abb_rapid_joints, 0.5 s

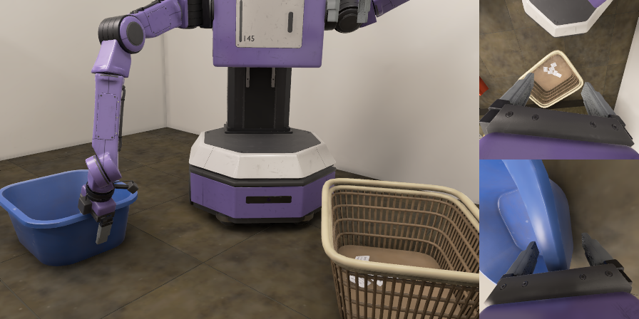R joints 79 32 12 64 -44 -44 77, 366 -494 93, -32 -29 -90, 67 61 -43, 85. L joints 142 62 77 134 90 120 -121, 297 181 644, 0 0 -100, -46 89 0, 94. Torso joints 252. Camera 1405 -172 610, -95 7 -30, 7 100 2
T_ROB_R: MoveAbsJ [79.1,32.0,12.3,64.1,-44.4,-44.3,77.2], vmax, fine, tool0;
T_ROB_R: g_MoveTo 85.0;
T_ROB_L: MoveAbsJ [142.1,61.8,77.1,134.2,89.6,120.2,-121.4], vmax, fine, tool0;
T_ROB_L: g_MoveTo 94.0;
Set_torso [251.5];

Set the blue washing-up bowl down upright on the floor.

T_ROB_R: MoveAbsJ [99.4,31.9,6.8,80.9,-45.6,-50.5,84.2], vmax, fine, tool0;
T_ROB_R: g_MoveTo 94.0;
T_ROB_L: MoveAbsJ [142.3,61.7,77.2,134.0,89.6,120.4,-121.7], vmax, fine, tool0;
Set_torso [249.6];
